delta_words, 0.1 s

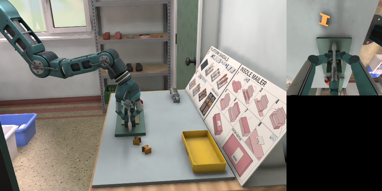R -72 433 876, -1 99 17, -89 -9 45, 26, tips 0 -10 152, 9 5 152, -38 22 153. Base. Camera 1413, -1 37 93, 100 4 0

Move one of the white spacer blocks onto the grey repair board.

R away 1 close 9t500505500i496498500m505497500 B500500500
